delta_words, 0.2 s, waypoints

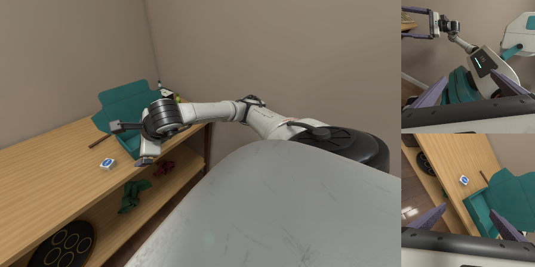R -219 356 327, -56 74 36, -8 -49 87, 128. L -255 201 -100, 90 7 44, 26 -88 -39, 128. Base. Head -52 43. Camera 518, 0 68 74, 100 0 0

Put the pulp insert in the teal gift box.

R left 1 down 1 away 1 tipaway 0 L left 1 down 1 tipaway 0 B520500471
